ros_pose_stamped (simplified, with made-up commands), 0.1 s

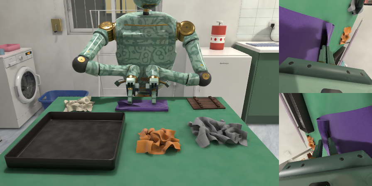R 425 -69 33, 82 1 -57, -57 -2 -82, 20. L 421 57 31, 82 2 -58, 58 2 82, 2. Base. Camera 1461 57 479, -93 -7 -36, -7 100 -1
right_pose: {position: {x: 0.4247, y: -0.0690, z: 0.0330}, orientation: {x: -0.636, y: 0.618, z: -0.326, w: 0.326}}
right_gripper: {position: 0.0203}
left_pose: {position: {x: 0.4209, y: 0.0574, z: 0.0313}, orientation: {x: 0.619, y: 0.637, z: 0.328, w: 0.322}}
left_gripper: {position: 0.0020}
base: {forward: 0.0000, left: 0.0000, turn_left: 0.000}

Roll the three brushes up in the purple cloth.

right_pose: {position: {x: 0.4251, y: -0.0690, z: 0.0335}, orientation: {x: -0.636, y: 0.618, z: -0.326, w: 0.326}}
left_gripper: {position: 0.0010}
base: {forward: 0.0000, left: 0.0001, turn_left: 0.000}
